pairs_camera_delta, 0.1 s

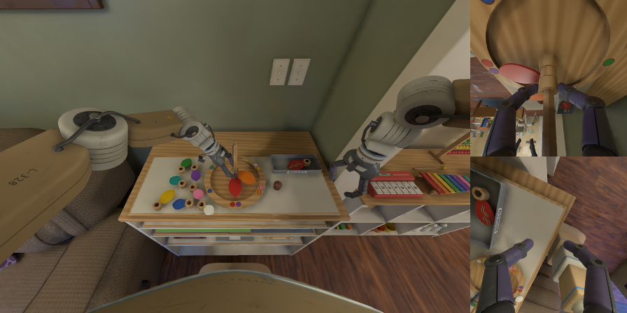R 352 95 525, 0 66 75, 36 70 -61, 50, tips 0 -34 146, 0 33 147. L -4 58 664, 51 57 65, -1 -75 66, 26, tips 0 21 145, 0 -21 146. Base. Head 0 49. Camera 634, 0 -66 -75

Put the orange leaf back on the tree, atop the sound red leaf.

R: position x=+0 y=+0 z=+0 grip=+1 thumb thumb_x=+0 thumb_y=+0 thumb_z=+0 index index_x=+0 index_y=+0 index_z=+0 | L: position x=+0 y=+1 z=+1 rotation rx=+0.1 ry=-0.1 rz=+0.0 grip=+2 thumb thumb_x=+0 thumb_y=+2 thumb_z=+0 index index_x=+0 index_y=-2 index_z=+0 | base forward=+0 left=+0 turn_left=+0.0 | head pan=+0.1 tilt=+0.0
